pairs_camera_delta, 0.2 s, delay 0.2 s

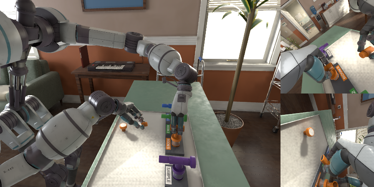R 7 148 809, 71 67 21, 14 -43 89, 9, tips 22 38 153, 23 78 154, 9 56 78. L 165 156 752, 2 91 42, 25 -41 88, 19, tips 21 -39 153, 30 -78 154, 5 -78 154. Base. Camera 592, -3 -90 -43

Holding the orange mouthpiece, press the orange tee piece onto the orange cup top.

R: position x=+0 y=+0 z=+0 grip=-9 thumb thumb_x=+3 thumb_y=+27 thumb_z=-9 index index_x=+4 index_y=-26 index_z=-10 middle middle_x=+0 middle_y=+0 middle_z=+0 | L: position x=+1 y=+8 z=+4 rotation rx=-0.1 ry=-3.3 rz=-1.6 grip=-15 thumb thumb_x=+3 thumb_y=-26 thumb_z=-9 index index_x=+0 index_y=+18 index_z=-6 middle middle_x=+1 middle_y=+10 middle_z=-4 | base forward=+0 left=+0 turn_left=+0.0
